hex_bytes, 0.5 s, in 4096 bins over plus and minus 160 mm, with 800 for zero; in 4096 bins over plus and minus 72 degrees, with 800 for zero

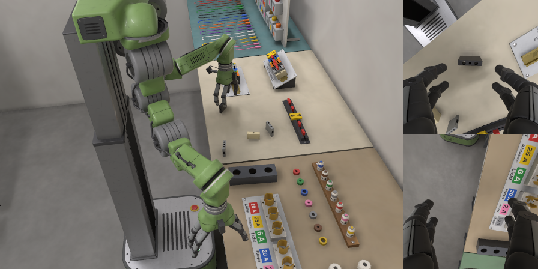R -20 915 613, 0 100 0, 95 0 30, 126, tips 18 -74 147, 18 74 147, -18 74 147, -18 -74 147. L 40 981 1385, 0 100 0, 50 0 87, 84, tips 18 50 146, 18 -50 147, -18 -50 147, -18 50 146. Base. Camera 1057, -5 65 76, 100 7 0

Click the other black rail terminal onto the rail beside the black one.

8008008008008008000008008008008008008008008008008008008007F07F49AE8008008009668017478008008F08008008F2800800708801800800800
